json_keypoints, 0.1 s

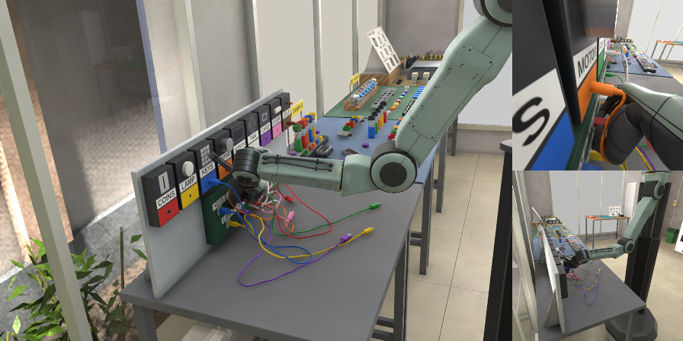R 535 -478 953, 35 -41 -84, -76 -65 -1, 0, tips 18 43 127, 24 71 131, 8 54 75, -13 51 67. Base. Camera 825 768 1550, -26 -89 -36, -95 31 -8
{"arm": {"points": [492.3, -428.6, 1053.7, 542.3, -471.4, 952.9, 527.1, -484.3, 952.8], "thumb": [17.7, 43.4, 126.7], "index": [24.0, 71.1, 131.4], "middle": [8.1, 54.0, 75.4], "ring": [-13.4, 51.4, 67.3]}, "base": [0.0, 0.0, 0.000]}

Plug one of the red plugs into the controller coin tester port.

{"arm": {"points": [497.5, -430.2, 1053.7, 546.9, -473.3, 952.7, 531.6, -486.2, 952.7], "thumb": [25.7, 66.9, 114.2], "index": [30.0, 43.6, 113.9], "middle": [8.1, 54.5, 74.9], "ring": [-13.9, 51.9, 66.7]}}
